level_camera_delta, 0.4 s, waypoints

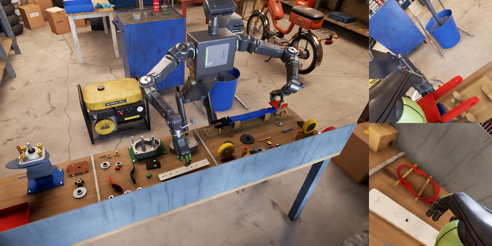R 15 1023 935, 0 100 1, 41 0 -91, 52, tips 15 13 124, 23 80 125, 6 80 125, -10 40 66, -22 39 60. L 628 984 1409, 2 100 0, 36 0 -93, 45, tips 15 -14 125, 24 -75 126, 7 -75 125, -10 -43 56, -22 -41 51. Base. Camera 1089, 1 64 77, 100 -1 0

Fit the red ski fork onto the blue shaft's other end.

R500500500500500500501t500500500i500500500m500500500r500500500l500500500 L501509500500500500485t502472494i499514498m499515495r500500499l501501501 B500500500
